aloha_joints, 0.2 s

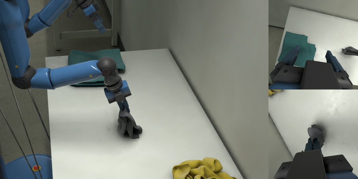R joints 13 -1 108 4 -87 78, 495 -296 967, 35 -1 -94, -94 1 -35, 8. L joints -15 0 138 -7 -107 10, 465 145 1140, 52 -1 -85, -1 -100 0, 94. Torso joints 820. Base. Camera 202 -1587 1965, 20 80 -56, 97 -22 4
[-0.253, -0.003, 2.406, -0.130, -1.867, 0.173, 1.00, 0.231, -0.014, 1.880, 0.074, -1.520, 1.361, 0.08, 0.820, 0.000, 0.000, 0.000]

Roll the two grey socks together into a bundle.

[-0.254, -0.004, 2.407, -0.130, -1.867, 0.173, 1.00, 0.263, -0.136, 1.914, 0.108, -1.359, 1.319, 0.05, 0.820, 0.000, 0.000, 0.000]
